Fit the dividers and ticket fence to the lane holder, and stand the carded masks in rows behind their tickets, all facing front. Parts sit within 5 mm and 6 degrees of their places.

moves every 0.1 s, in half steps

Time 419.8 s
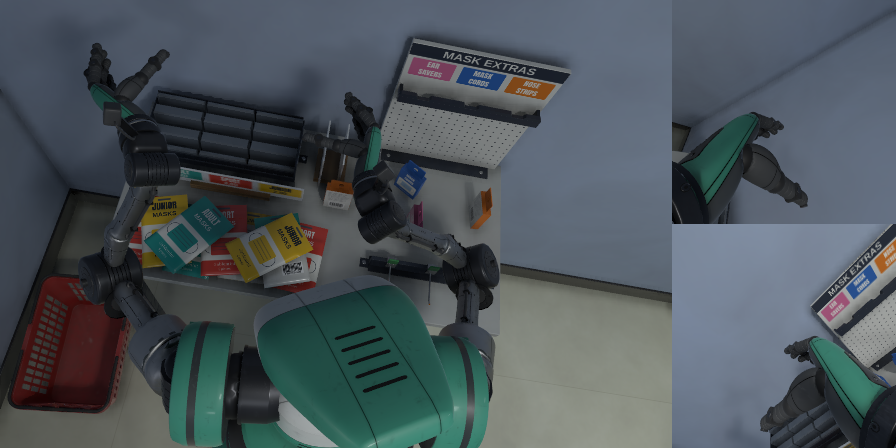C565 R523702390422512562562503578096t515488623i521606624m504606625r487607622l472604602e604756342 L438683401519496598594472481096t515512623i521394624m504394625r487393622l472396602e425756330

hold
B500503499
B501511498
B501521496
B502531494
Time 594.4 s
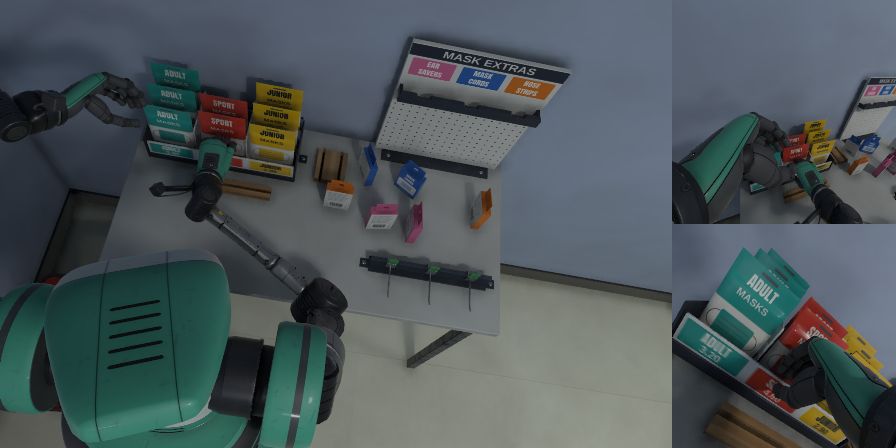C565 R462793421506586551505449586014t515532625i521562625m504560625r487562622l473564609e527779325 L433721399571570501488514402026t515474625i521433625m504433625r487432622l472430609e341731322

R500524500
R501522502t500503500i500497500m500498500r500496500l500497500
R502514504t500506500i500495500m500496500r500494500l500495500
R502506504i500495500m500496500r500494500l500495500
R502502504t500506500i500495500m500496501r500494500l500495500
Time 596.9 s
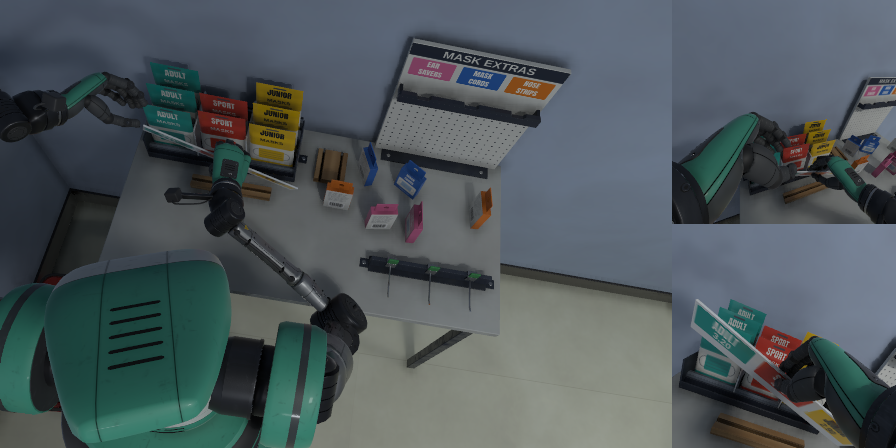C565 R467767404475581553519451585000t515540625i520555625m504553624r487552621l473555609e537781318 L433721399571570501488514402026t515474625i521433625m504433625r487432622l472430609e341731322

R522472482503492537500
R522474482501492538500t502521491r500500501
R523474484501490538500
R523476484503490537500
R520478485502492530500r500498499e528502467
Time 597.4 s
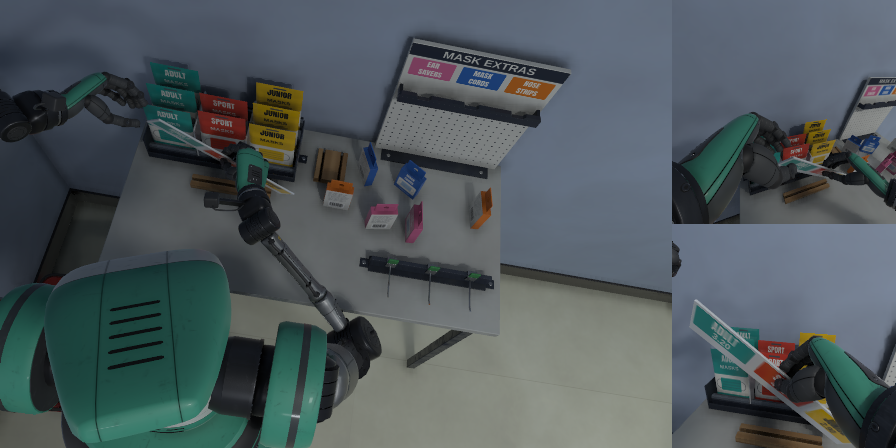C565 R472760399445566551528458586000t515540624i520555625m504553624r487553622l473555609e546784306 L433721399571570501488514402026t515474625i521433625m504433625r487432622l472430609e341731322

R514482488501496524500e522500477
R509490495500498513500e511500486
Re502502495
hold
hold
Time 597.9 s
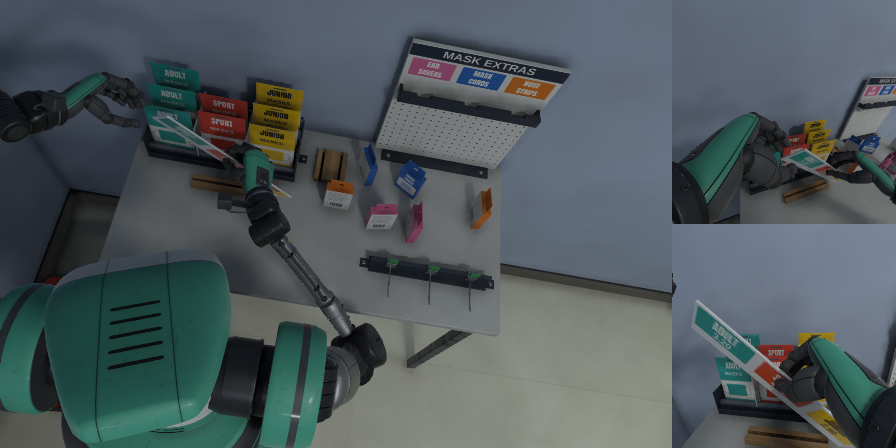C565 R473758398439562550530460587000t515540624i520555625m504553624r487552621l473555609e549784303 L433721399571570501488514402026t515474625i521433625m504433625r487432622l472430609e341731322

R499498498 L506504504506506499500
L514508509515512499500
L518512513520516499500
Rt501521491 L520514517521518498500
L522516516523518497500
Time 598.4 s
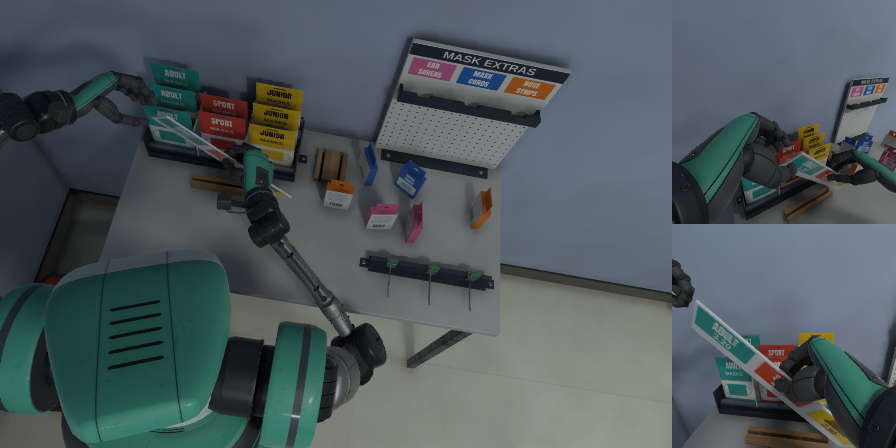C565 R473758398439562550530460587000t515540624i520555625m504553624r487552621l473555609e549784303 L437724402572569503476529407026t515474625i521433625m504433625r487432622l472430609e342735323

L523516515523518497500
L531524509517514498500e510518511
L538536503510508497500t500497500i500502500m500503500r500503500l500503500
L544542498t500495499i500501500m500501500
L545544495502500499500t501487497i499505499m500503499r500505500l500505500
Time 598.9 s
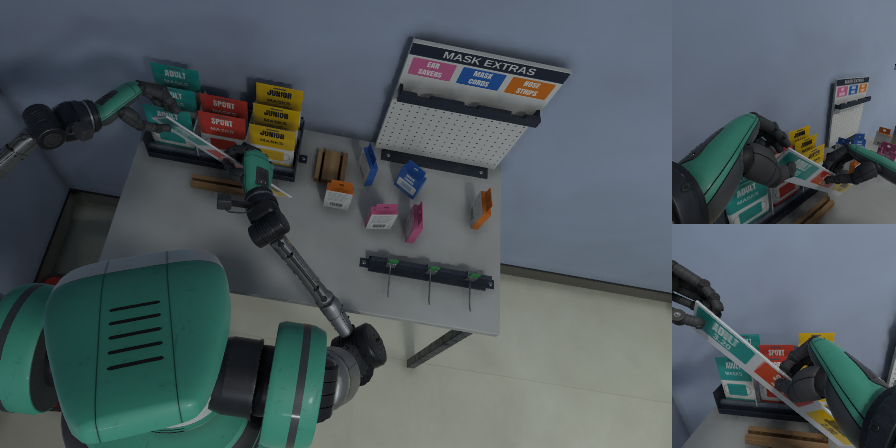C565 R473758398439562550530460587000t515540624i520555625m504553624r487552621l473555609e549784303 L447733404574567504469540414021t515470624i521434625m504434625r487435622l472433610e345740326

L540538495t500496500i500504500m500504500r500504500l500504500
L535534493t500499501m500504500r500505500l500506500
L521520496t499501502i500503501m500504501r500505500l500506500
L506506499t500497500i500504500m500505500r500505500l500506500
Lt500495500i500505500m500505500r500505500l500506500
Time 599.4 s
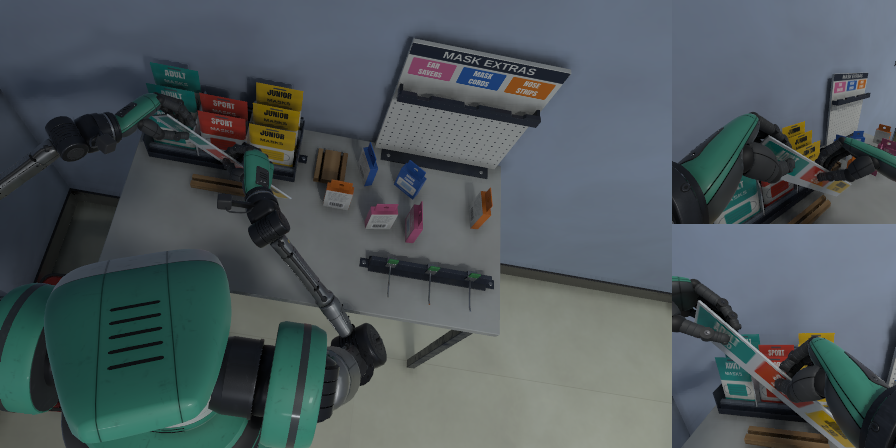C565 R473758398439562550530460587000t515541624i520555625m504553624r487552621l473555609e549784303 L453739403574567504469540414009t515465625i521441625m504441625r487442622l472442610e348744329

Lt500494500i500505500m500506500r500505500l500506500
Li500505500m500505500r500505500
Lt500494500i500505500m500505500r500504500
Lt501492497i500504498m500502499r500504500l500502500
Lt502479491i499510495m501504497
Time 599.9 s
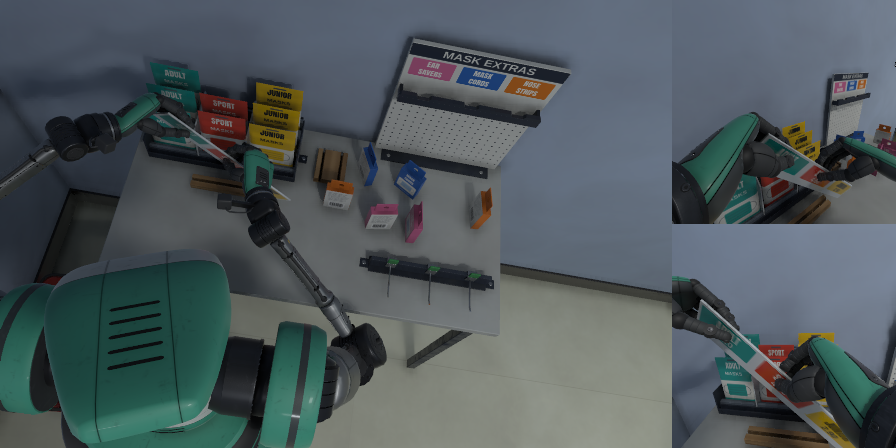C565 R473758398439562550530460587000t515541624i520555625m504553624r487551621l473555609e549784303 L453739403574567504469540414000t515461625i521445626m504447625r487449622l472448610e348744329

Rt500521491i500487495m501497499r500500501 Lt504469484i499516493m501507496
Lt504468483i499518492m501508496r501506497
Rr501498499 Lm500509496r501507497
Rt500517493i500489496m500497499r501497499 Lt502470484i495519491
Rt500506498i500496499m500499500r500499500 Lt499468483i491517492m500507496
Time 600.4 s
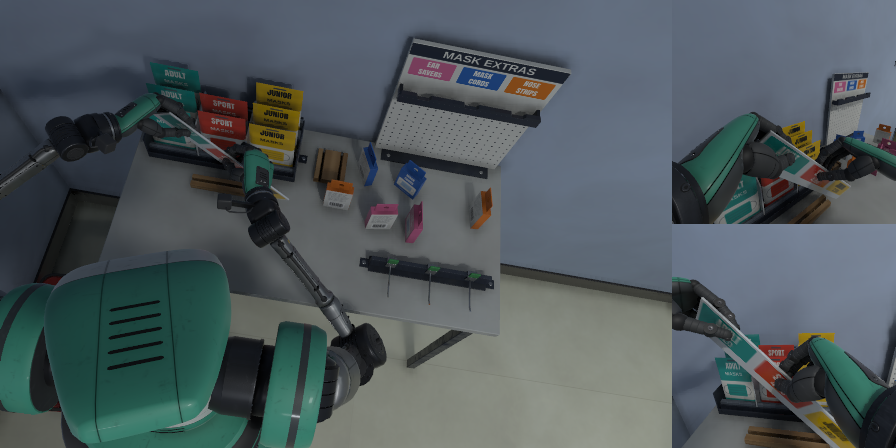C565 R473758398439562550530460587000t516541624i521556626m505554625r488551622l473555609e549784303 L453739403574567504469540414000t518458624i521444626m504448625r487451621l472448610e348744329

R500500500t500499500i499500500m500501500r499501500 Lt500469484i494519491r501504498
Ri499501500r500502500l500502500 Lt500471485m501507496r501500500
Rt499499499i500501499m500502499r500503500l500503500
Rt499498500i500502500m500502500r500503500l500503500 Lt495470485r501503498
Rt499494500i500505500m500505500r500506500l500506500 Lt495469484r501506497
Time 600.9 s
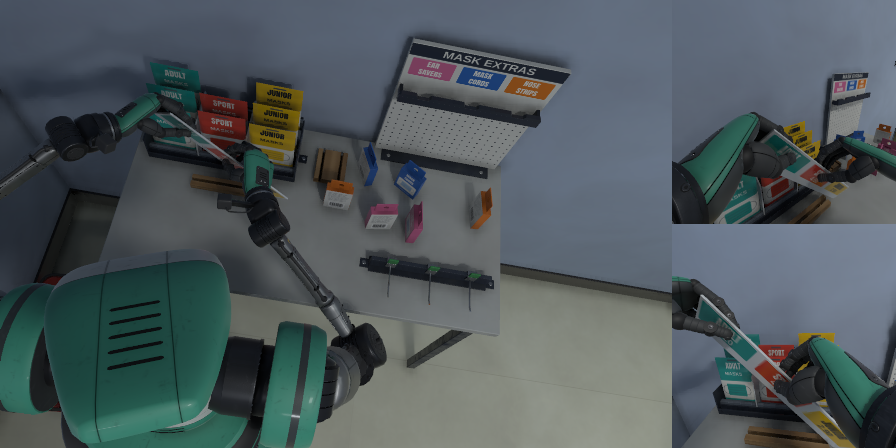C565 R473758398439562550530460587005t515538624i520559626m505557625r487555622l473558609e549784303 L453739403574567504469540414000t521459624i528446625m504448624r488450622l472448610e348744329

Rt500489500i500510500m500510500r500511500l499510500
Rr501508499l500508500
Ri500504500r500507500l500506500
Lt495469484i491519491
hold
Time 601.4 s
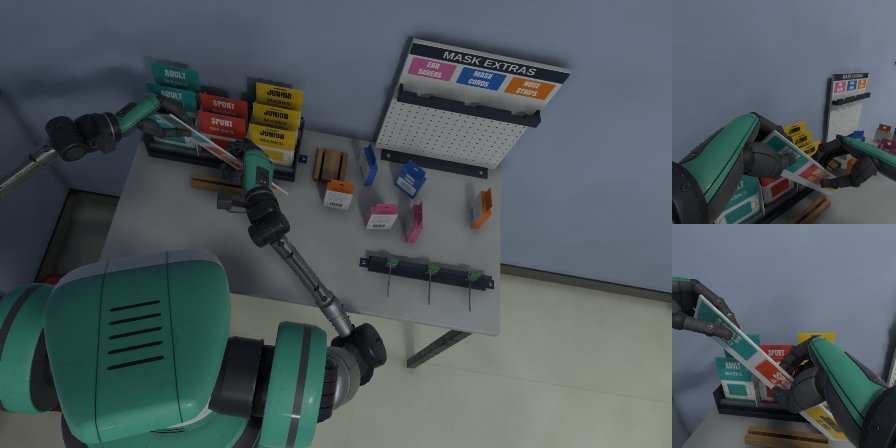C565 R473758398439562550530460587024t515528624i521567626m505566625r487566622l473568609e549784303 L453739403574567505469540414000t520459624i526445625m504448624r488450622l472448610e348744329

Rr500501500
Rm499500501
R501498497
R512486489 Lt495469484i494521490
R527472479
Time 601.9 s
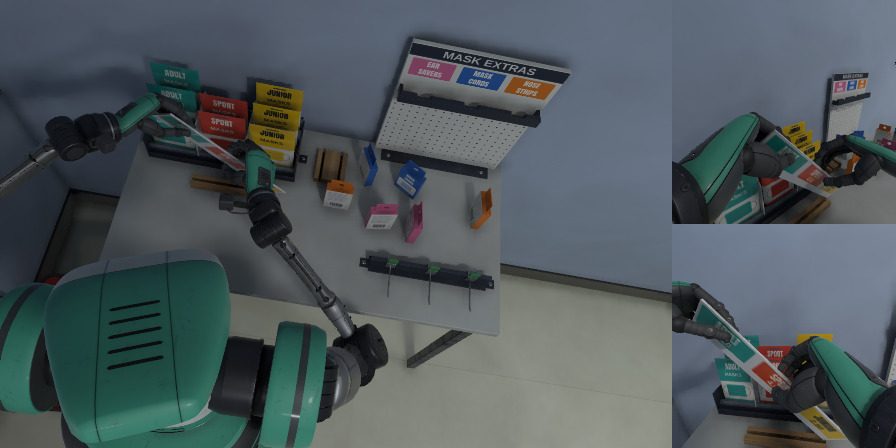C565 R475756397439562550530460587024t515527624i520567626m504566626r487567622l473569609e550784303 L453739403574567504469540414000t518459624i523445626m504448624r488451621l472448610e348744329

R546466476501504502500
R565468482499510503500 L499498498
R584478497497516504500e538484478 L483484502
R597488513496524505500e536486477 L463466503
R603492521496528506500e527488477 L445452506
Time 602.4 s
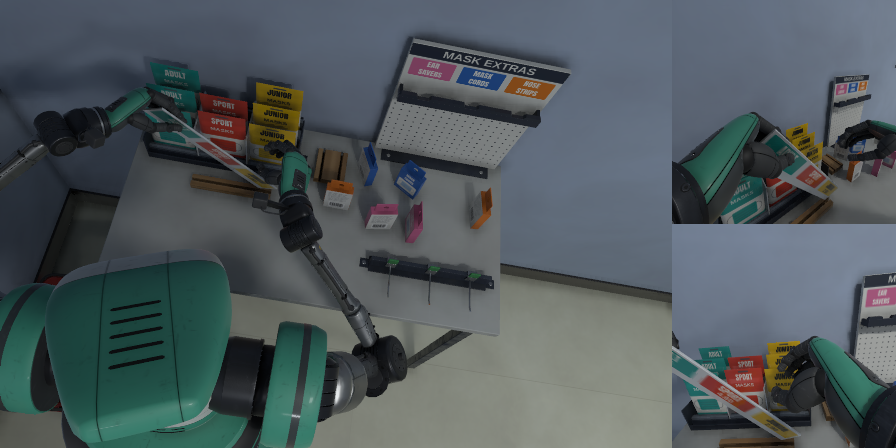C565 R496750396445561557544463582024t515527624i520567626m504566626r487567622l473569609e559780297 L448734403574567505469540414000t518459624i522445626m504448624r488451621l472448610e346742327

R606494522495528507500 L433446505501500502500t495470484i497521490m501506497
R606494522495528507500 L419452499502496508500
R606494522496530506500 L409464493503494514500
R606496513496530506500 L401480488505492518500
R607500503495530507500e518490477 L397492483507490521500
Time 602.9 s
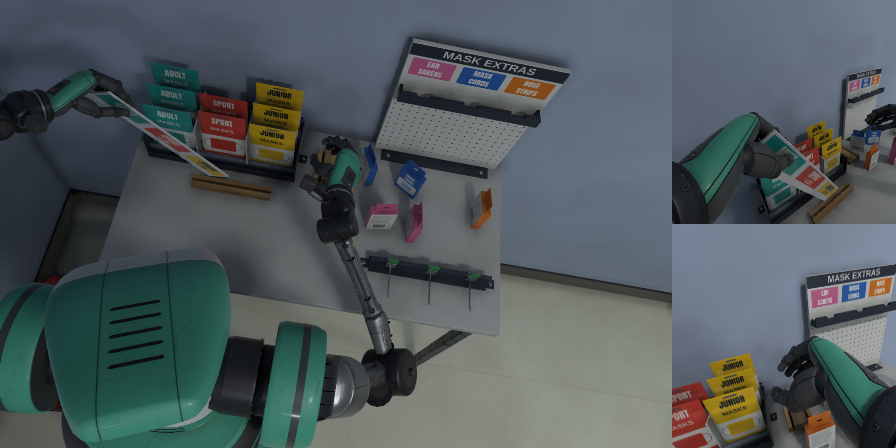C565 R526749402457560568566470569024t515527624i520567626m504566626r487567622l473569609e563778292 L424725402566575511469539413000t516459624i520445626m504448624r488451621l472448610e338731315

R608502492495530507500 L395498480506488524500
R607504481496528506500 L395498480506488524500e485408406
R606506475495528507500 L396498482506488524500e498420413
R606508475495528507500 L396500482507488523500e504442421
R605506477495528507500 L397508483506490524500e507460431
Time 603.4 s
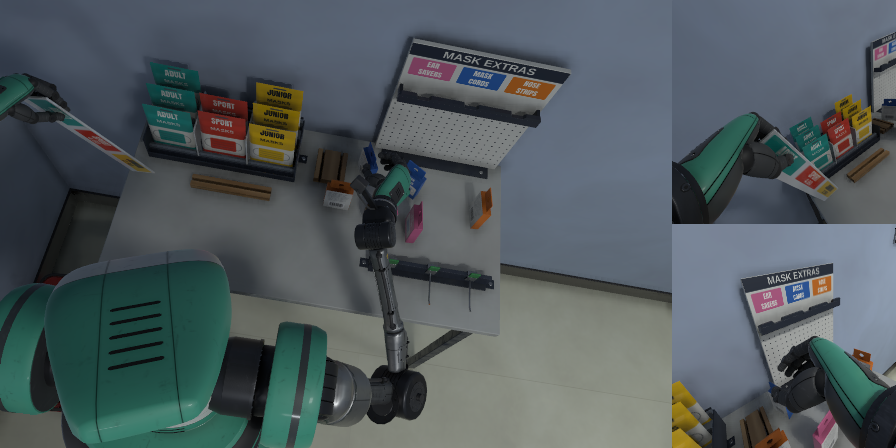C565 R555750397471560574584478550024t515527624i520567626m504566626r487567622l473569609e567777282 L395726398545586522471538412000t516459624i520445626m504448624r488451621l472448610e335709290

R605506477495528507500 L400516484506492524500
R603508469495528507500 L412544487505498522500
R600510462495528507500 L428568492504504521500
R594512451496528509500e494504467 L449588497501508515500
R590512443496526509500e492504463 L469600500499512512500
